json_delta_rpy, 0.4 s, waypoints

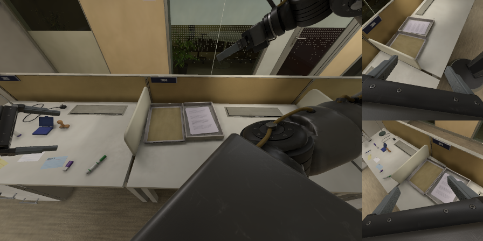R 334 -503 597, 75 12 -65, 15 -99 -1, 110. L 554 69 450, -12 -78 -62, -86 40 -33, 110. Camera 108 -55 743, 50 -47 -73, -69 -72 0

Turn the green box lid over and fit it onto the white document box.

{"right": {"position": {"x": 0.2, "y": -0.2, "z": 9.8}}, "left": {"position": {"x": 0.0, "y": 0.0, "z": 10.7}}}
